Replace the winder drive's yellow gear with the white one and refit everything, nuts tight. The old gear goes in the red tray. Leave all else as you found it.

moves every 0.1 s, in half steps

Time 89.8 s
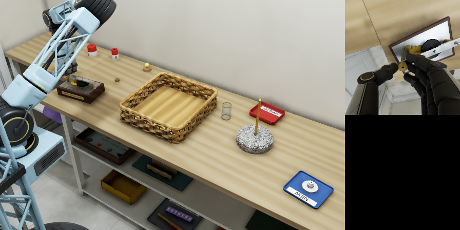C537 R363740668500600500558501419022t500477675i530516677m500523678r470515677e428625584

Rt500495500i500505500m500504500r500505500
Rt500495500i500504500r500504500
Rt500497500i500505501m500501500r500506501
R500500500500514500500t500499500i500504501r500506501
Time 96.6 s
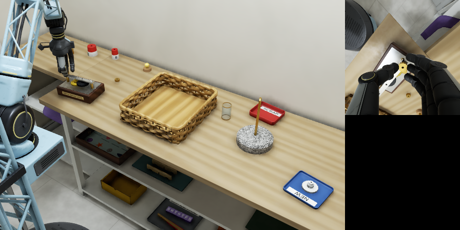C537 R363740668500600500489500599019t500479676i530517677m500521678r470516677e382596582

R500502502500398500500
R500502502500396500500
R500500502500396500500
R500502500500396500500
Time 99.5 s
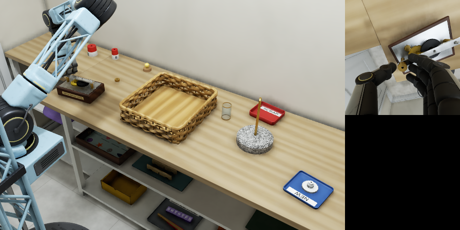C537 R363740668500600500558500418030t500472676i530523677m500526678r470522677e429626584

R500500500500558500500r500503501
R500500500500586500500e470468497
R500500500500596500500i500501500
R500500500500596502500r500501500
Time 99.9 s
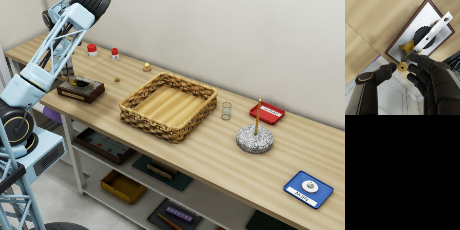C537 R363740668500600500511500401030t500472676i530525678m500526678r470525678e423620584

R500500500500596502500i500501500
R500500498498598500500
R500500500498600500500e458466498
R500498500500600500500
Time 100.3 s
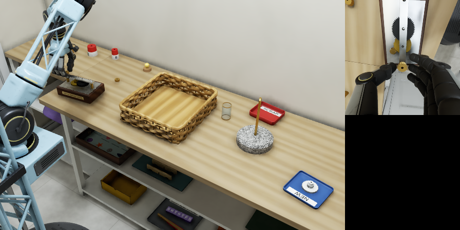C537 R363740668500600500445500416030t500472676i530526678m500526678r470525678e415612583

R502498500500600500500
R500500500500600500500
R498502500500602500500
R500500500500602500500
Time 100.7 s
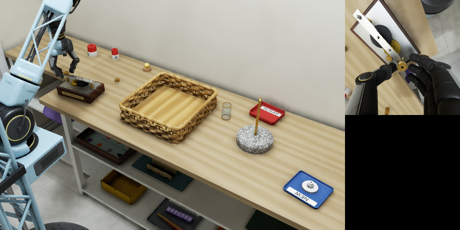C537 R363740668500600500404500472030t500472676i530526678m500526678r470525678e405606583

R500498498500604500500e456476498
R500500498500604502500
R502500500500604502500
R500500500498602500500
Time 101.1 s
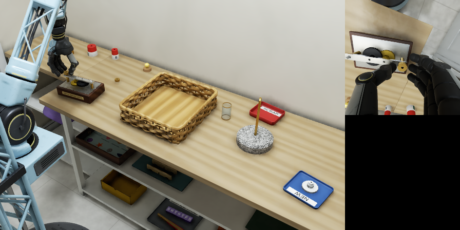C537 R363740668499600500410499543030t500472676i530526678m500526678r470525678e396601582

R500500500498602500500
R500500500500604500500
R500500498500604500500
R498500498500604500500
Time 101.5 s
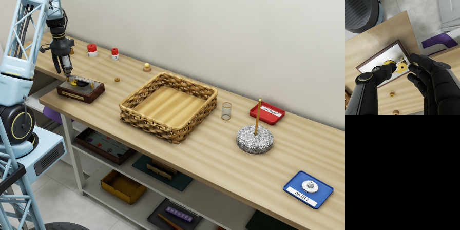C537 R363740668500600500461500592030t500472676i530526678m500526678r470525678e386597582

R500500500500604500500
R502498500500604500500
R500500500500602500500
R500502500500602500500
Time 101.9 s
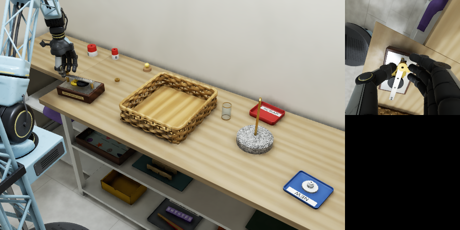C537 R363740668500600500532500595030t500472676i530526678m500526678r470525678e376595582

R500500500500604500500e462494501
R500498498500604500500
R500500498500604500500
R498502500500604500500
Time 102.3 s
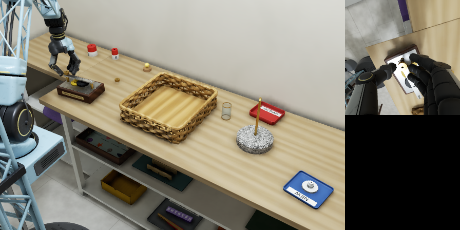C537 R363740668500600500587500550030t500472676i530526678m500526678r470525678e368593582

R500502500500604500500
R502500500500604500500
R500500500500602500500
R498500500500602500500
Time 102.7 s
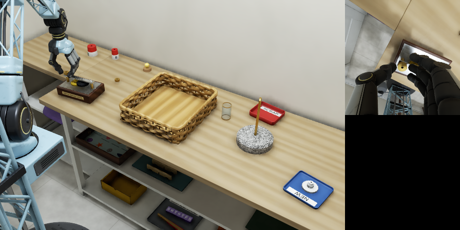C537 R363740668499600500598501480030t500472676i530526678m500526678r470525678e359593582

R500500500500604500500
R500500498498604500500
R500500498498604500500e462504503
R500502500500604500500
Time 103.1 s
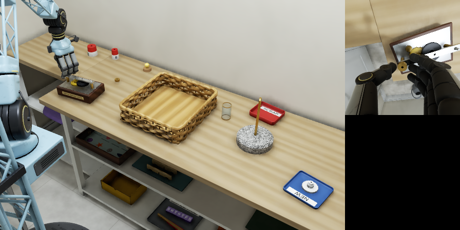C537 R363740668499600500560500420030t500472676i530526678m500526678r470525678e350594583

R502500500500598500500t500503500i500498500m500497500r500498500
R500500500500580500500t500505500i500495500m500495500r500495500
R500500500500556500500t500505500m500495500e464508501
R500500500500530500500t500505500i500495500m500495500r500495500
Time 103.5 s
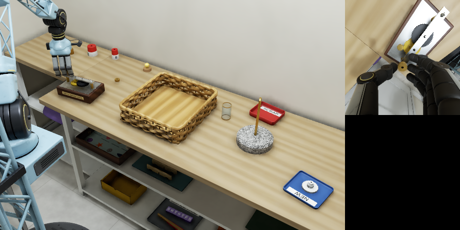C537 R363740668499600500507500400024t500475676i530522678m500522678r470522678e343595583

Rt500501500i500495500m500499500r500495500
Rt500502499i500499500m500499499r500500499
Rt500505498i500499499m500497498r500500499
R500500498500498498500t500507497i500499499m500496498r500500499
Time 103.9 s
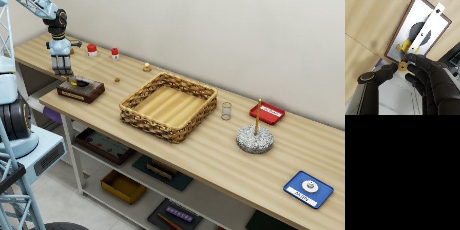C537 R363740668499600500502500400023t500476676i530519678m500522678r470519677e341595583

R500500498500470498500
R500500498500430500500m500496499r500499500
R502500498500402500500t500506498
R502500498500394500500r500499500
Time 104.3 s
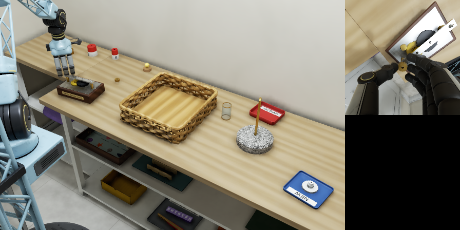C537 R363740668500600500540500408021t500477675i530518677m500522678r470519677e346595583

R500498498500392500500
R502500498500392500500
R502500500500394500500m500495499
R500500500500394500500
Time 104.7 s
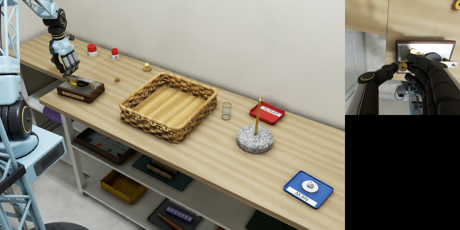C537 R363740668500600500591500459021t500477675i530518677m500522678r470518677e354594583

R500500500500394500500
R502500500500394500500
R502500500500396500500
R502500500500396502500e554502499
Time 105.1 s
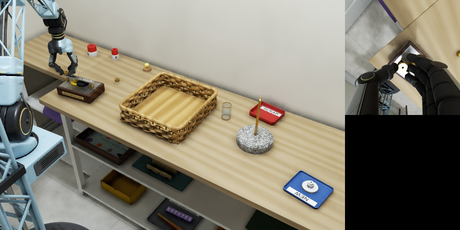C537 R363740668500600500595500531021t500478675i530518677m500522678r470518677e362593582

R502500500500394502500
R502500500500394500500
R500500500500396500500
R500500502500396500500
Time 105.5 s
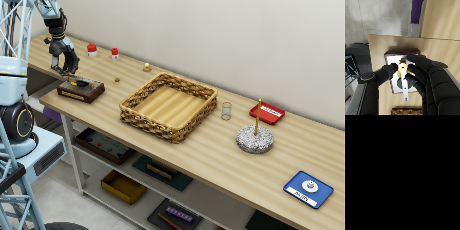C537 R363740668500600500550500587021t500477675i530518677m500522678r470518677e372594582

R500500502500394500500
R500500502500394500500
R500500502500394500500
R500500502500396502500e556514501
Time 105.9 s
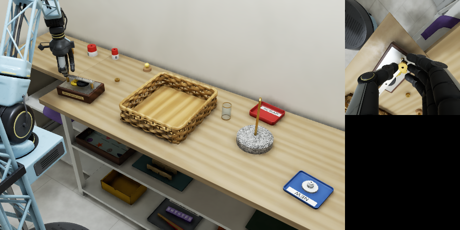C537 R363740668500600500478500598021t500477675i530518677m500522678r470518677e381596582

R498500500500396502500
R500500500500396500500
R498500500500394500500
R498500500500394500500
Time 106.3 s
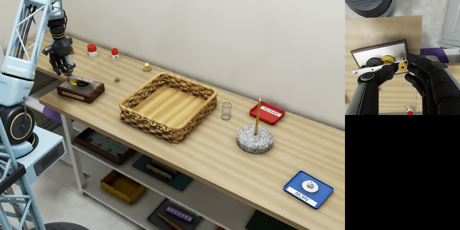C537 R363740668500600500424500565021t500477675i530518677m500522678r470518677e391599582

R500500500500394500500
R498500500500396500500e556526501
R498500500500396500500
R500500500500398500500
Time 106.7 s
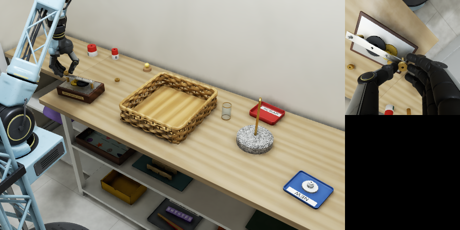C537 R363740668500600500401500489021t500477676i530518677m500522678r470518677e402604582

R498500500500398500500
R498502500500400500500t500505499
R500502500500400500500m500494498
R500500498500400500500
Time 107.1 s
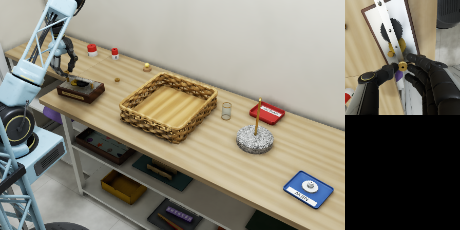C537 R363740668500600500432500427021t500478676i530518677m500522678r470518677e411609583

R500500498500400500500
R500502500500400500500i500499500r500499500e550540504
R500502500500402500500t500505498
R500500500500402500500
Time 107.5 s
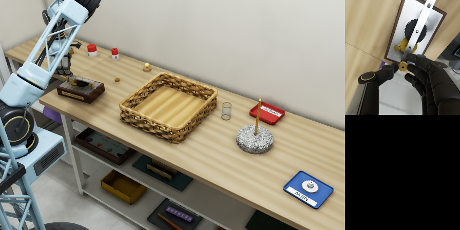C537 R363740668500600500495500400021t500478676i530517677m500522678r470518677e420617584

R500500500500404500500
R500502500500404500500e542544504
R502502500500428500500
R502500500500464500500e522524500
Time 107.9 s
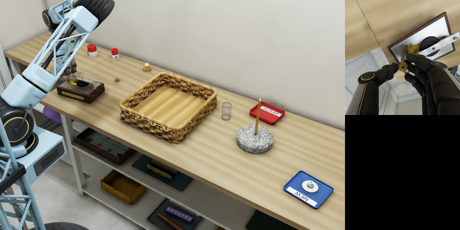C537 R363740668500600500551500414020t500478675i530517677m500522678r470517677e428625585

hold
hold
hold
R500488498500500500500
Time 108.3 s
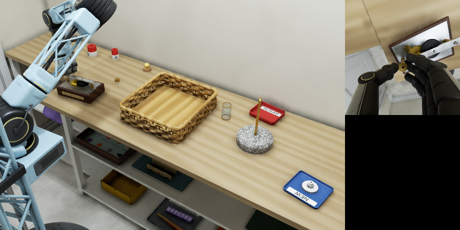C537 R363740668500600500558500418020t500478675i530517677m500522678r470517677e429626585

R502476500500502500500e507498493
R513466513500512500500
R526468528500526500500
R538478542500558500500
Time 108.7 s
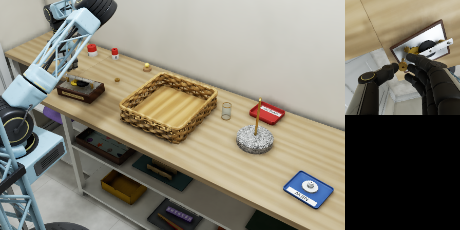C537 R366734671500600500551500414020t500478675i530517677m500522678r470517677e429625583

R544488546500590500500
R542496544500606500500e473482508
R535498537500608500500
R531500533500608500500
